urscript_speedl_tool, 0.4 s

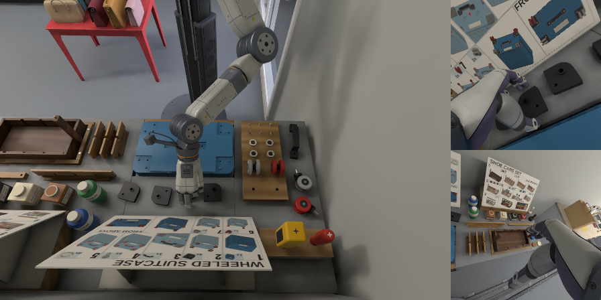R -431 258 571, 0 100 0, -63 0 -78, 96, tips 15 -12 123, 21 106 124, 4 106 125, -13 107 122, -28 104 102. L -112 702 244, 0 100 1, -1 -1 100, 69, tips 15 -5 125, 24 -89 125, 6 -89 125, -10 -40 66, -22 -39 60. Base. Camera 723, 1 87 49, 100 -1 0

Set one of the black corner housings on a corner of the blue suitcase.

speedl(in_tool([0.000, 0.000, 0.000, 0.00, 0.00, 0.00]), a=5) # right
rq_move(0) # right
set_thumb([0.000, 0.000, 0.000]) # right
set_index([0.000, 0.000, 0.000]) # right
set_middle([0.000, 0.000, 0.000]) # right
set_ring([0.000, 0.000, 0.000]) # right
set_little([0.000, 0.000, 0.000]) # right
speedl(in_tool([0.002, 0.001, 0.007, 0.00, 0.00, 0.00]), a=5) # left
rq_move(70) # left
set_thumb([0.000, 0.000, 0.000]) # left
set_index([0.000, 0.000, 0.000]) # left
set_middle([0.000, 0.000, 0.000]) # left
set_ring([0.000, 0.000, 0.000]) # left
set_little([0.000, 0.000, 0.000]) # left
set_base([0.000, 0.000, 0.000])
